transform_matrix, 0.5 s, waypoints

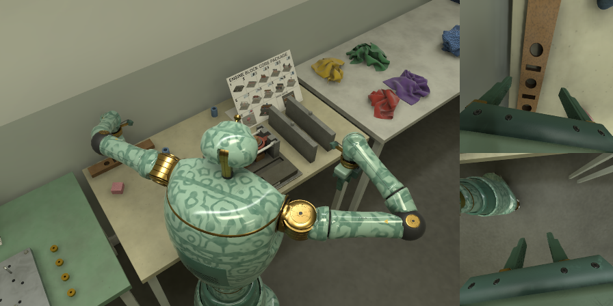R 349 -326 1108, 0 -2 -100, 93 -36 1, 42. L 292 721 872, 0 0 -100, -55 -83 0, 96. Base. Camera -532 -335 2221, 57 31 -76, 43 -90 -4
right matrix: 0.363 0.932 0.003 0.349 0.931 -0.363 -0.019 -0.326 -0.017 0.009 -1.000 1.108; gripper: 0.042
left matrix: 0.834 -0.552 0.000 0.292 -0.552 -0.834 0.000 0.721 0.000 0.000 -1.000 0.872; gripper: 0.096
base: 0.000 0.000 0.000

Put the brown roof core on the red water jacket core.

right matrix: 0.363 0.932 0.002 0.349 0.931 -0.363 -0.020 -0.327 -0.018 0.009 -1.000 1.108
left matrix: 0.861 -0.508 0.002 0.286 -0.508 -0.861 0.002 0.738 0.001 -0.003 -1.000 0.854
